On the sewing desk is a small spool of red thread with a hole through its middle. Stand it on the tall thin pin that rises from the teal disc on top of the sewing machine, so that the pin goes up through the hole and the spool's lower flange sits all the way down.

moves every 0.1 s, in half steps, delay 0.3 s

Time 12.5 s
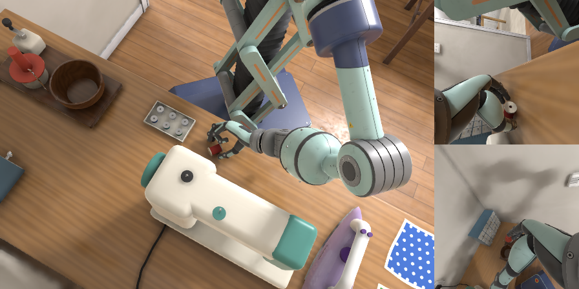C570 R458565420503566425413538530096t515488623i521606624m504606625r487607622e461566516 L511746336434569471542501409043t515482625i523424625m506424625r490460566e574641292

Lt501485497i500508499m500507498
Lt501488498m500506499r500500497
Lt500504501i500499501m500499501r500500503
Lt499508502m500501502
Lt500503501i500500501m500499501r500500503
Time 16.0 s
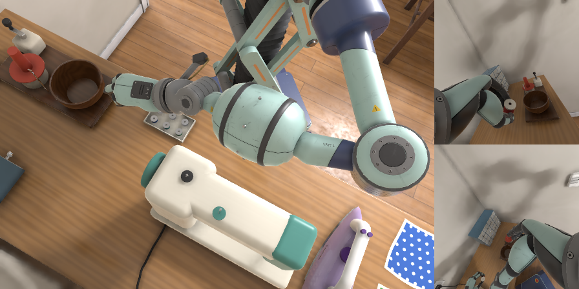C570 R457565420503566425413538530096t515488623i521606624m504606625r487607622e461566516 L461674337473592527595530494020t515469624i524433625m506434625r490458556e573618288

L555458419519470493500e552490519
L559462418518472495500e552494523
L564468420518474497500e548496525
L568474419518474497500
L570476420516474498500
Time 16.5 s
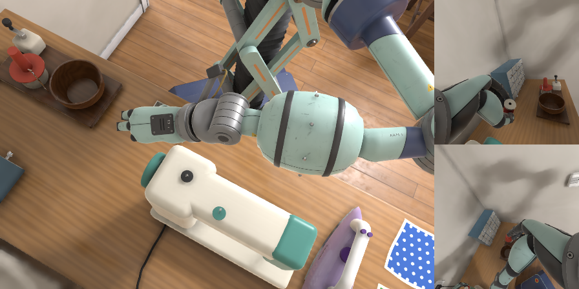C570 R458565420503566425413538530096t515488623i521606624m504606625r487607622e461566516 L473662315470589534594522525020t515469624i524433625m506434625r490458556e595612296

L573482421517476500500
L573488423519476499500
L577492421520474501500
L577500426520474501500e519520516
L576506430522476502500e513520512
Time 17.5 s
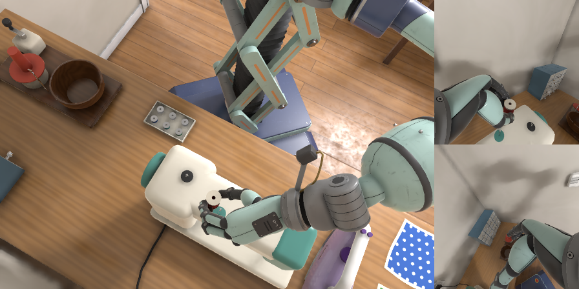C570 R458565420503566425413538530096t515488623i521606624m504606625r487607622e461566516 L507658277451574546572504570020t515469624i524433625m506434625r490458556e621617316

hold
L504500500
L504500500500500500500
hold
hold
hold
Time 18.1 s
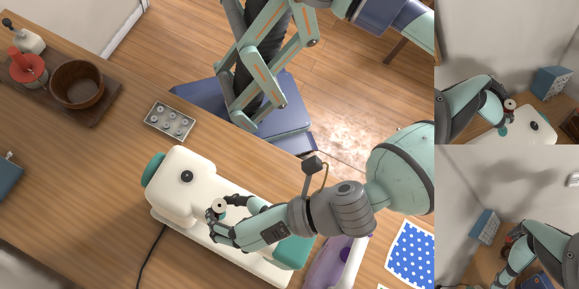C570 R458565420503566425413538530096t515488623i521606624m504606625r487607622e461566516 L508659276450573547569501572020t515469624i524433625m506434625r490458556e621616317

L504504500t502488496m499506498r500499499
L507508502
L509508501
L507508502
L507510502
L504510500
L504510500
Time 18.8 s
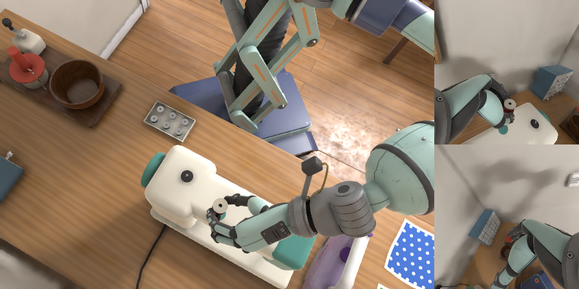C570 R458565420503566425413538530096t515488623i521606624m504606625r487607622e461566516 L509661277450573547569501572020t516469624i524433625m506435625r490457555e621617317

L504510500
L504510500
L504510499
R503500501 L503498501
hold
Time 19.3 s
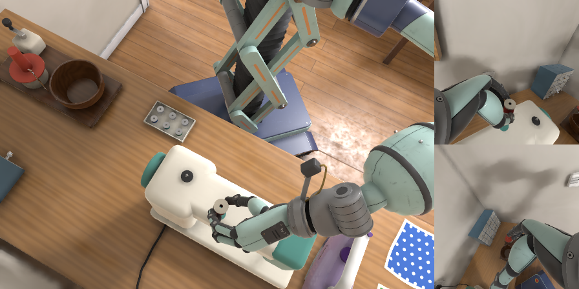C570 R458565420503566425413538530096t515488623i521606624m504606625r487607622e461566516 L509664277450573547569501572020t517469624i524433625m506435624r490457555e621618317

Lt499488497m500504499
L504500499
hold
hold
hold
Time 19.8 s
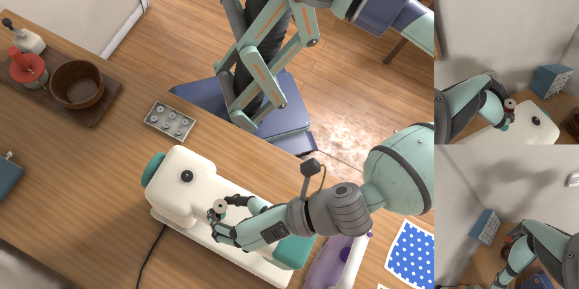C570 R457565420503566425413538530096t515488623i521606624m504606625r487607622e461566516 L509664277450573547569501572020t517469624i524433625m506435625r490457555e621618317

L504496499
L504494499
R504498500
L506498500
L506502500
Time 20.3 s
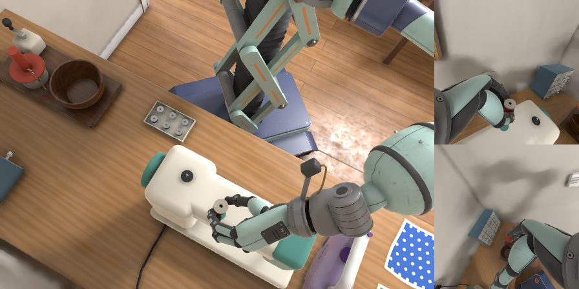C570 R457565420503566425413538530096t515488623i521606624m504606625r487607622e461566516 L509663277450573547569501572020t516469624i524433625m506435625r490457555e621618317

L506508498
L504510499
L503510501
L503510501
L503510501
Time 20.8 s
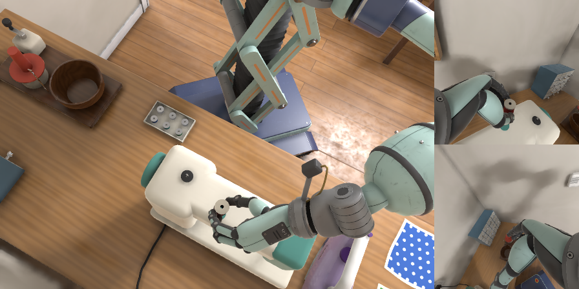C570 R457565420503566425413538530096t515488623i521606624m504606625r487607622e461566516 L510664276450573547569501572020t516469624i524433625m506435625r490457555e621618317

L504510499
L504510499
L504510500
L503510501t499488496m500505498
L503508501
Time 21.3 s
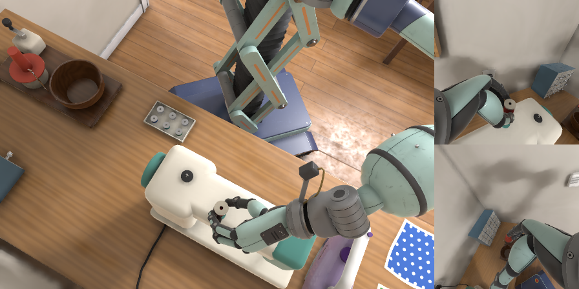C570 R457565420503566425413538530096t515488623i521606624m504606625r487607622e461566516 L510668276450573547569501572020t516469624i524433625m506435625r490457555e621619317

L504510500
L504510499
L504510499
L504510499
L504510499
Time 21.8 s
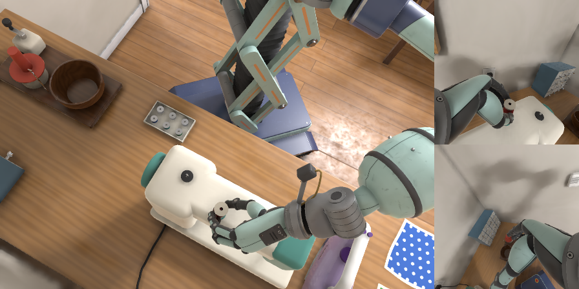C570 R457565420503566425413538530096t515488623i521606624m504606625r487607622e461566516 L510671277450573547569501572020t514469624i524433625m506434625r490457555e621620317

L504510499
L504510499t502488496i499506499
L504510500
L504512500
L504510499
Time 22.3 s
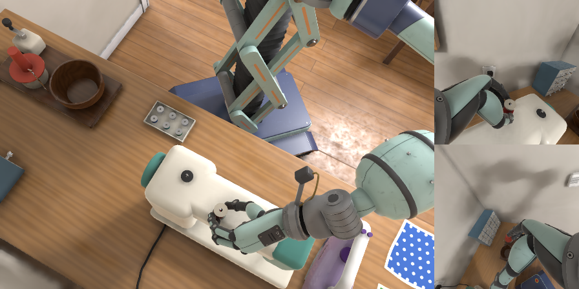C570 R457565420503566425413538530096t515488623i521606624m504606625r487607622e461566516 L509674277450573547569501572020t514469624i524433625m506435625r490457555e620622316

L504510499
L504508500
R503500501 L503498501
L502498499
hold
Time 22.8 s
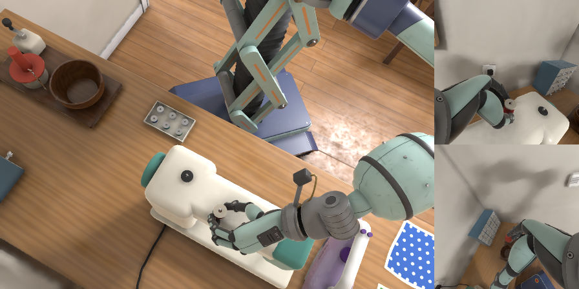C570 R457565420503566425413538530096t515488623i521606624m504606625r487607622e461566516 L510676277450573547569501572020t516469623i524433625m506435624r490457555e620623316

hold
R504498500
hold
Lt500491498i499505499m500504499
Lt500497500i500502500m500501500
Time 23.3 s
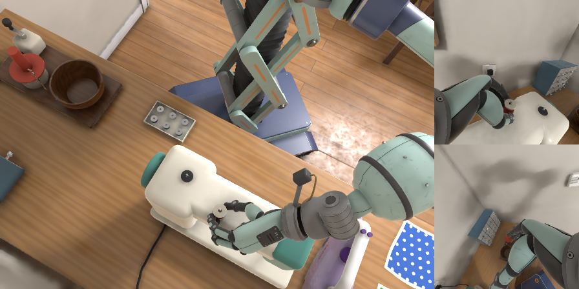C570 R457565420503566425413538530096t515488623i521606624m504606625r487607622e461566516 L509676277450573547569501572020t515469623i523433625m506435625r490457555e620622316

L504500500t500501500i500499500m500499500
hold
Li500499500m500499500
Lt500501500i500499500m500499500
Lt500503500i500497500m500497500
Lt500508500i500495500m500494500r500501503
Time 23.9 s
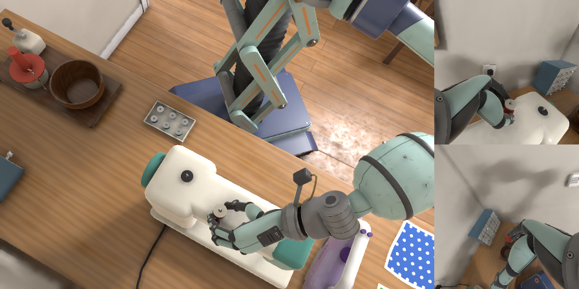C570 R457565420503566425413538530096t515488623i521606624m504606625r487607622e461566516 L510676277450573547569501572023t515471624i524432626m506433625r490457555e620622316

Lr500503506
Lt500505501r500503507
Lr500502506
Lt500501501r500500505
L504496499t500502500i500499500m500498501
L509486495t500505500i500496500m500495501
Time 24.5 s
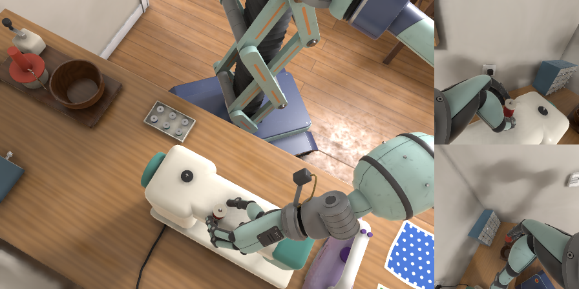C570 R457565420503566425413538530096t515488623i521606624m504606625r487607622e461566516 L510676277450573547569501572037t515479624i524427626m506427625r490460562e620622316

L515470490t500508500i500492500m500492501r500500501
L523446483m500493500
L529428476
L531420475
L531422475
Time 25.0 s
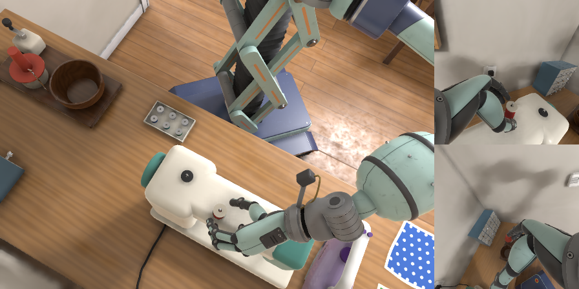C570 R457565420503566425413538530096t515488623i521606624m504606625r487607622e461566516 L511671275450573547569501572049t515485625i524421626m506421626r490460566e621621317

L524440480
L517460487
L511478494
hold
hold
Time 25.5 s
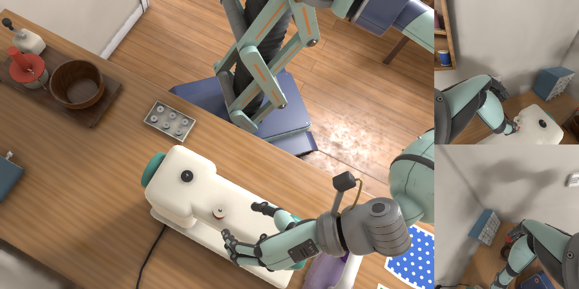C570 R457565420503566425413538530096t515488623i521606624m504606625r487607622e461566516 L518652268450573547569501572054t515487625i524419626m506418626r490460566e623618319

hold
hold
hold
hold
hold
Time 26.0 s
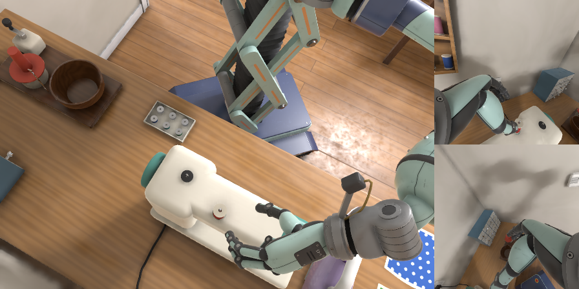C570 R457565420503566425413538530096t515488623i521606624m504606625r487607622e461566516 L519651268450573547569501572054t515487625i524419626m506418626r490460566e623618319

hold
hold
hold
hold
hold
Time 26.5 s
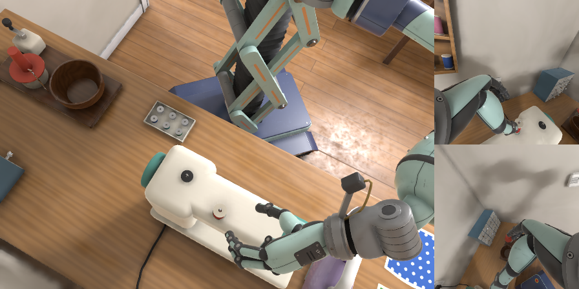C570 R457565420503566425413538530096t515488623i521606624m504606625r487607622e461566516 L518651268450573547569501572054t515487625i524419626m506418626r490460566e623618319

done
